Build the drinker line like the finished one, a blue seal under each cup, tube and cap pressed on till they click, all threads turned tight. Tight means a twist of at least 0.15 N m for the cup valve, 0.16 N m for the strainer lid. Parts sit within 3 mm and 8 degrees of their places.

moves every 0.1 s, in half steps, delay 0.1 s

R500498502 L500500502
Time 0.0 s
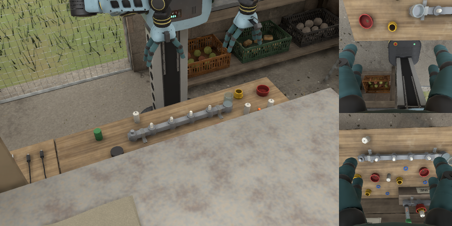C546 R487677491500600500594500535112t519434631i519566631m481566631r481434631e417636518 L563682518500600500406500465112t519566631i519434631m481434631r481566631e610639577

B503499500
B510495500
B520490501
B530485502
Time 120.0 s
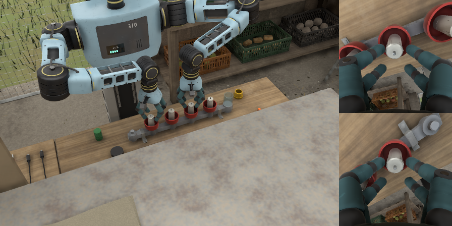C546 R473728469500600500400500503030t518477631i519523631m481523631r481476631e403660438 L510728484500600500402500478031t518523631i519477631m481477631r481523631e566654534

R478500494500352500500 L478500488500354500500e491496470
R480500490500352500500 L482500482500356500500e491496470
R482498486500352500500 L486500480500356500500e492496472
R486498484500352500500 L490498478500356500500
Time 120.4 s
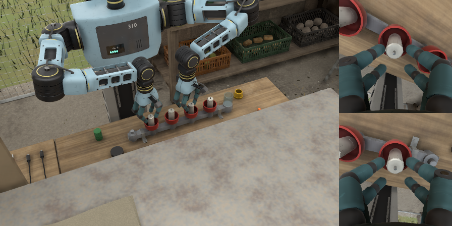C546 R469728467500600500434500425030t518477631i519523631m481523631r481476631e400660438 L507728482500600500453500412031t518523631i519477631m481477631r481523631e564654529

R490498480500352500500 L496498476500356498500
R494500480500352500500 L502498478500356498500
R500500480500352500500 L506498478500356500500e496496490
R504500480500352500500e498494500 L510500482498354500500
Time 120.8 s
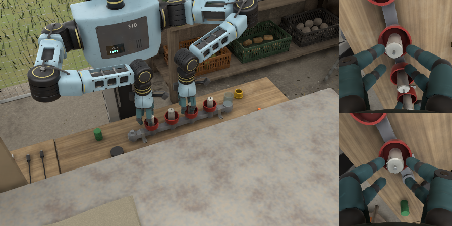C546 R468728463500600500517500401030t518477631i519523631m481523631r481476631e397660437 L507728478500600501537500407031t518523631i519477631m481477631r481523631e563654526

R508498482500356500500e502498500 L514500484498358500500
R510498486498372500500e504498500 L516498488500374498500
R510498490498396500500e506502500 L514498492500398500500
R506500496500434500500e504502500 L508498496500436500500
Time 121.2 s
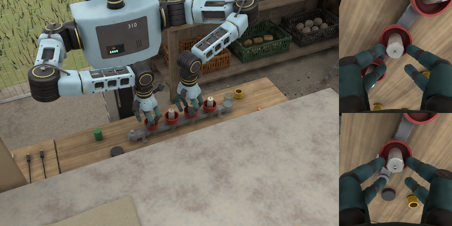C546 R470728460500600500581500442030t518477631i519523631m481523631r481476631e398660437 L510728475500600500591500459031t518523631i519477631m481477631r481523631e563653526

R502498498500466500500 L504498500
R500500502 L500500502500490500500
hold
hold
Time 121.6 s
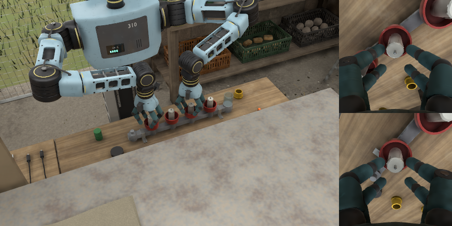C546 R471728460500600500589500455030t518477631i519523631m481523631r481476631e399660437 L511728475500600500596500472031t518523631i519477631m481477631r481523631e563653526

R498498502500502500500t500506499i500495500m500495500r500505500 Lt501494500i500505500m500504500r500495500
Ri500491500 L498498500500502500500
R498498502500504500500t500506500i500496500r500505500 Lt500494500i500505500m500504500r500495500
Rt500499500i500496500m500495500r500505500 L498498502500504500500t500495500i500505500m500504500r500495500
R496500502500506498500t500499500i500501500m500495500r500505500 L496498502500506498500t500499500i500500499m500504500r500495500
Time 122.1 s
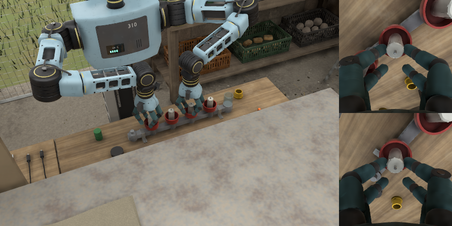C546 R471728460500600500588500453021t518481631i519519631m481519631r481481631e399660437 L511728475500600500596500472021t519518632i519480631m481481631r481519631e563653526

R496500502500512498500t500507497i500491497m500492497r500508497 L496500502500512498500i500499500m500504500
R492500502500528500500t500521491i500471486m500474486r500526486 L492500502500530500500t500492497i500511497m500508498r500491497
R492500504500550500500t500531483i500457471m500461472r500539472 L490500504500550500500t500479491i500529487m500525488r500475487
R488498510500582500500t500533480i500454464m500464470r500536470 L486498508500580500500t500470483i500541474m500536475r500464474
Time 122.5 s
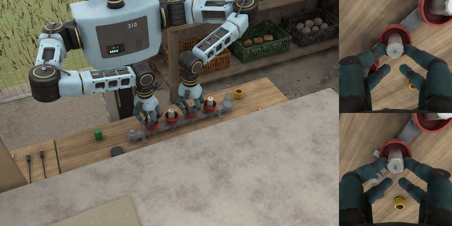C546 R470728460500600500583500444018t518483630i519517631m481505626r481494626e398660437 L510728475500600500592500461019t519517631i519482631m481487630r481511630e563653526

R488498514500608500500m500468473r500532473 L482498512500606500500t500474486i500538477m500526482r500474482
R488498516500626500500m500469474r500532474 L482498518500622500500t500480491i500530485m500516491r500484491
R490498520500632500500t500532481e498492500 L484498520500628500500t500482492i500529486m500514492r500486492
R494498520500636500500i500455465 L490498522500628500500t500481491i500530485m500516491r500484491e502498508
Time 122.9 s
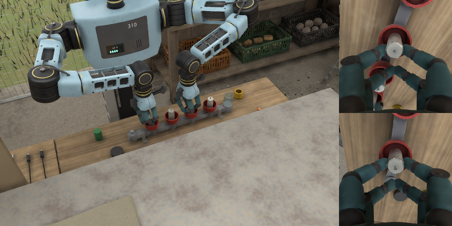C546 R468728463500600500534500406016t518484630i519516630m481505626r481495626e397660437 L508728477500600500552500415017t519515631i519482631m481494627r481504627e563654526

R498498520500636500500 L494498524500630500500
R502498520500636500500 L498498524500630500500i500529485m500515491r500485491
R506498520500634498500 L502498524500630500500t500482492i500528486m500514492r500486492
R510498516500634498500 L508498522500630500500e508502524
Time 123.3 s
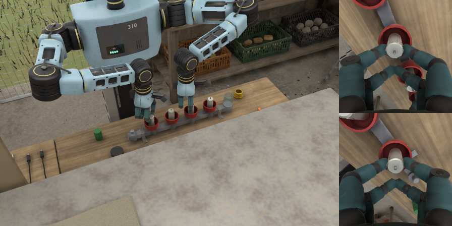C546 R469728466500600500455499411016t518484630i519516630m481505626r481495626e400659438 L507728481500600500477500403017t519515631i519482631m481494627r481504627e564654528

R512498514500636498500 L510498520500630500500m500513492e506500522
R514498510502636500500t501532482m500469475r500531475 L514498516498630500500t500483493i500527487m500513493e506498526
R516498508502636500500 L518498514498630500500r500487493
R518498504500634500500 L520498508498630500500
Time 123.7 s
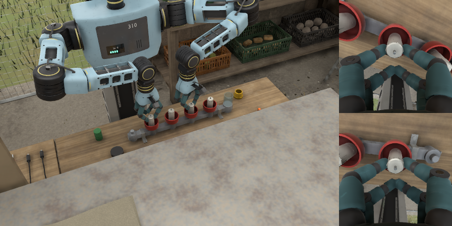C546 R471728468500600500404500471016t518484630i519516630m481505626r481495626e403660438 L509728484500600500415500447017t519515631i519482631m481494627r481504627e565654533

R518498500500634500500 L520498504500630498500
R516498494498636498500 L520498500500630498500
R516498492500636498500 L520498496500630500500t500484493i500526488m500512493r500488493e504500516
R512498488500636498500 L518498490500630500500e504496512
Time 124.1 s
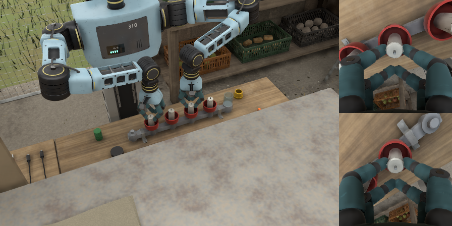C546 R475728468500600500413500549016t519484630i519516630m481505626r481495626e405660439 L513728485500600500402500522017t519515631i519482631m481494627r481505627e566655536

R510498486500632500500t500531483i500456467m500470476r500530476 L516498488500626500500e500496504
R506498486500616500500 L512498486500612500500e502498502
R502498488498594500500 L508498486500592500500e502498500
R500498492498560500500 L502498490498558500500
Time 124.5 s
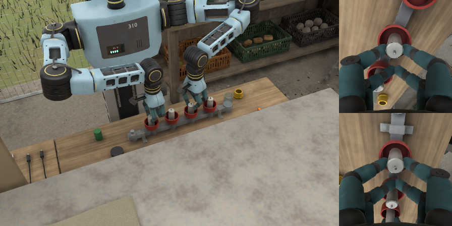C546 R477728465500600501469499595016t518484630i519516630m481505626r481495626e406660439 L516728483500600501441499581017t519515631i519482631m481494627r481504627e566655537

L498498494498530500500
R498498500500512500500
hold
hold
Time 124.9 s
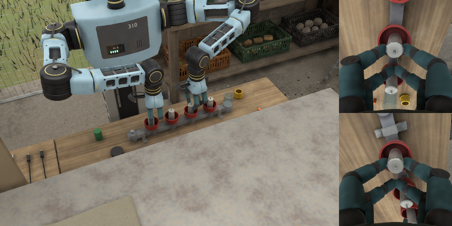C546 R477728465500600500488500599016t518484630i519516630m481505626r481495626e406660439 L517728482500600500457500590017t520515631i519482631m481493627r481504627e566655537

Rt501524488i500464477m500476483r500524483 Lt499487495i500520491m500509495r500491495
R498496502t500509497i500486495m500491496r500509496 L496496498t500496499i500507498m500503499r500497499
Rt500499500i500501500m500501500r500499500 L496494498t500501500i500499500m500499500r500501500
R498492502t500497500i500503500m500503500r500497500 L496492500t500503500i500497500m500497500r500503500
R498478502t500496500i500505500m500504500r500496500 L496478500t500504500i500495500m500495500r500505500
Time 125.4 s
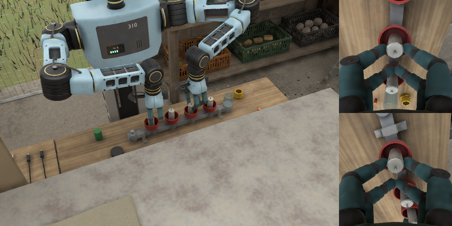C546 R477728465500600500489500599022t518481630i519519631m481507627r481493627e406660439 L517727482500600500458500591022t520518631i519480631m481491628r481506627e566655537

R496462496t501493500i500506499m500512502r500488502 L500462504500498500500t499507499i500492500m500489502r500513502
R494446476i500505500m500513504r500487504 L516442520500492500500t499506500i500495500m500488503r500514503
R491442446t501498500i500503500m500512503r500488503 L539434537500486500500t499503500i500499500m500489503r500512503
R486464410m500508502r500492502 L573452555500476500500r500508502
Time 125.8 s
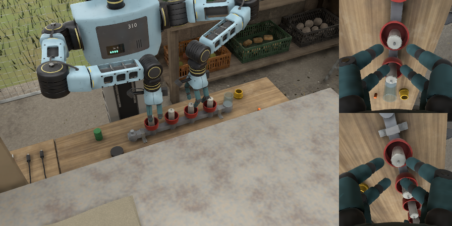C546 R476720461500600500489500599033t519475630i519524631m481519630r481481630e404657439 L519719485500600500454500589034t519525631i519474631m481480630r481519630e567654544

R484494382t500501500m500505501r500495501 L601480566502468500500m500496501r500505501
R480520366t500500501 L617508576502464500500
R480534358m500502501 L620522586502462498500m500498500
R478540358 L614530596502464498500e448572643
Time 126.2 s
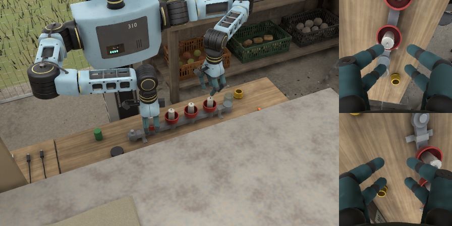C546 R474721439500600501489499599033t519475631i519524631m481524631r481477631e397659437 L538718496499600499438500578033t519524631i519475631m481476631r481524631e565664569

R478544360 L604536606502464498500e432570631
R478544362 L590544612502464498500e418564623
R480546368 L578550613502464498500e414550604
R482542384 L566552595502470498500e425534579
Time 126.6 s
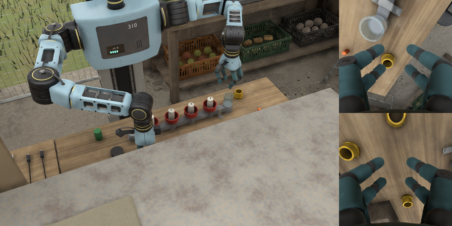C546 R470728415500600501489499599033t519475631i519524631m481524631r481476631e398663437 L555725514499600499423500564033t519524631i519475631m481475631r481524631e552676591

R484536404 L555552573504476498500e447522551
R489526430 L539542547502484498500e468508527
R493516454 L522534528e484502512
R496510478 L508520514502496498500
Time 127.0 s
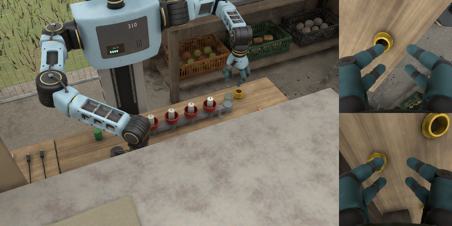C546 R468734401500600501489499599033t519475631i519525631m481524631r481476631e402667438 L563733524499600500416499555033t519524631i519475631m481475631r481524631e544679598

R496504492 L502508506
hold
hold
hold
B503500500
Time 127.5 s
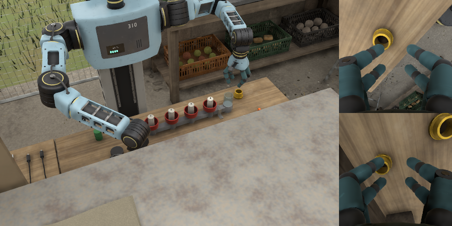C546 R468734400500600500489500599033t519475631i519525631m481524631r481476631e402667438 L563734525500600500416500554033t519524631i519475631m481475631r481524631e544678599

B512501499
B521501499
B521501499
B512501499
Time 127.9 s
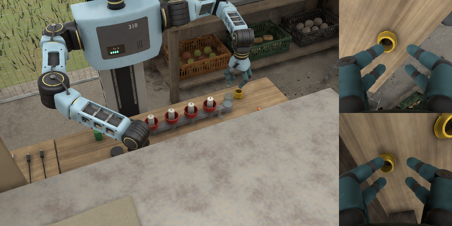C546 R470734395500600500489500599033t519475631i519525631m481524631r481476631e405667432 L566734519500600500416500554033t519524631i519475631m481475631r481524631e547678592

hold
hold
hold
hold
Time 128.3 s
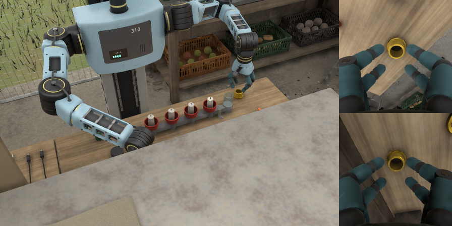C546 R471734394500600500489500599033t519475631i519525631m481524631r481476631e405667431 L566734518500600500416500554033t519524631i519475631m481475631r481524631e547679592

hold
hold
hold
hold
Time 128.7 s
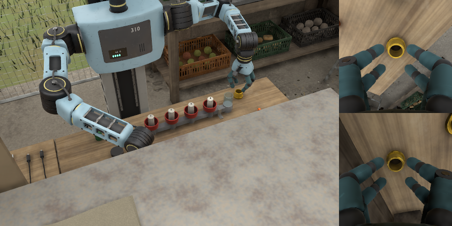C546 R471735393500600500489500599033t519475631i519525631m481524631r481476631e405667431 L567734517500600501416499554033t519524631i519475631m481475631r481524631e548678591

hold
hold
hold
R500510500 L498510502
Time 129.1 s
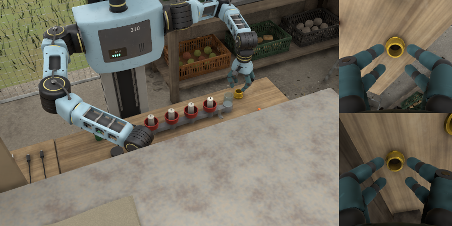C546 R471734393500600500489500599033t519475631i519525631m481524631r481476631e405667431 L567734517500600500416500554033t519524631i519475631m481475631r481524631e548678591

R500522500 L498522502
R502536500 L498536502
R502544500 L500544500
R500542500 L498540500e504500498
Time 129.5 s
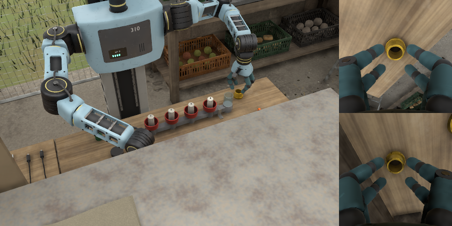C546 R471738393500600500489500599033t519475631i519525631m481524631r481476631e407670432 L567739517500600501416499555033t519524631i519475631m481475631r481524631e548678591

R498530502 L498530502e502502498
R498516502 Le498508500
hold
hold
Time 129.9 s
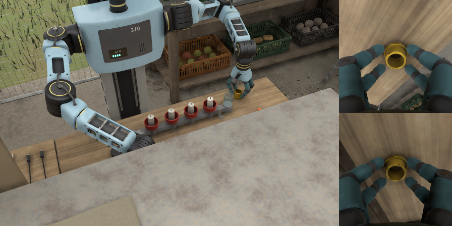C546 R472744393500600500489500599033t519475631i519525631m481524631r481476631e408672432 L567744517500600500416500554033t519524631i519475631m481475631r481524631e548678591

hold
Rt500506500i500495501m500494500r500505501 Lt500494500i500506500m500505500r500495500
Ri500490501m500490500r500510501 Lt500498500i500502500m500502500r500499500
Rt500506500i500490500m500495500r500504500 Lt500495499i500508498m500507499r500493499
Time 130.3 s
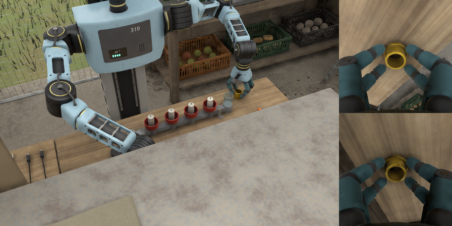C546 R472744393500600500489500599025t519480631i519521631m481520631r481480631e408672432 L567744517500600500416500554026t519521631i519478631m481478631r481522631e548679591

Rt500506500i500494500m500494500r500506500 Lt500495500i500505500m500504500r500496500
Rt500503499i500497499m500496499r500504499 Lm500504500
Rt500506498i500492497m500490497r500510497 Lt500496501i500503501m500503501r500497501
Rt500503499i500496499m500496499r500504499 Lt500497500i500503500m500504500r500496500
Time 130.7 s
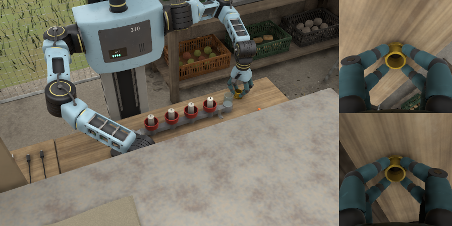C546 R472744393500600500489500599013t519485631i519514631m481515631r481486631e408672432 L567744517500600500416500554017t519516631i519483631m481482631r481518631e548679591

Rt500505498i500492497m500492497r500508497 Lt500499500m500501500r500499500
Rt500508497i500487495m500488495r500512495 Lt500494498i500508497m500507498r500493498
Rm500487495r500513495 Lt500491496i500514494m500513495r500487495
R498496502t500505498i500491496m500491496r500509496 L498496500t500490496i500516494m500515494r500484494
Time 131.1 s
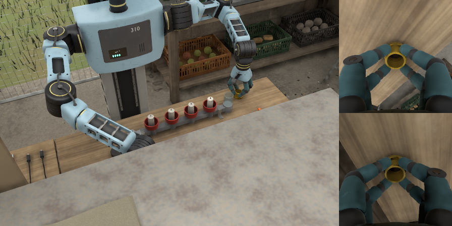C546 R472744393500600500489500599008t519487630i519511630m481512630r481487630e408672432 L567744517500600500416500554008t519512630i519488630m481486630r481514630e548679591

R498480504 L498486500i500513495r500487495
R502462512 L498470500m500511496
R515442546m500492497 L496440498t499494498i500510496m500510496r500489496
R531432585 L490416492t499495499i500509497m500508497r500491497
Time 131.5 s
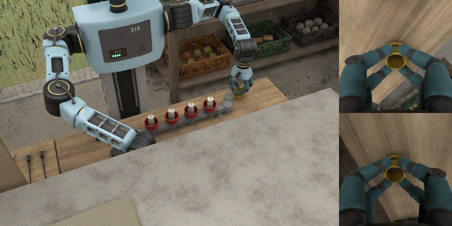C546 R473739395500600500489500599008t519487630i519511630m481512630r481487630e406669432 L567739517500600500416500554006t519511630i519489630m481488630r481513630e548678591

R544430617 L476404476t499496499i500508497m500507497r500492497e520498484
R552436635t499506498i500489496m500489496r500511496 L461406461i500507498m500506498r500493497e535496467
R555442645t499507498i500488495m500488495r500513495 L451418441500500500500t500497499i500505499m500504499r500495498e553488447
R557448649t499508497i500487494m500487494r500514494 L445430427t500498500i500503499m500502500r500496499e567470427
